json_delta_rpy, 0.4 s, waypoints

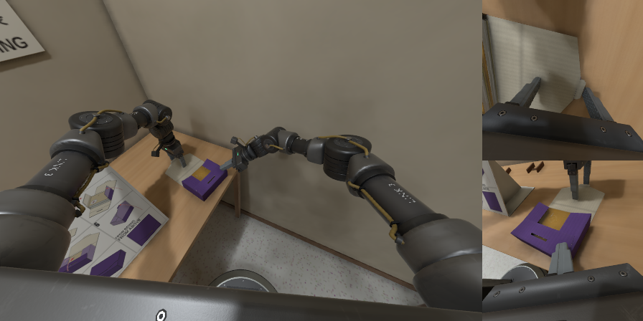R 581 123 883, -12 79 -60, 99 13 -3, 0. L 642 370 838, -2 -4 -100, 51 86 -4, 82. Camera 127 5 1463, 66 5 -75, 7 -100 0

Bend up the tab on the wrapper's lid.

{"right": {"position": {"x": -1.5, "y": -0.2, "z": -6.2}, "rotation": {"roll": -0.9, "pitch": 0.4, "yaw": -0.2}}, "left": {"position": {"x": -2.9, "y": -5.7, "z": -5.3}, "rotation": {"roll": 1.3, "pitch": -0.4, "yaw": 0.0}}}
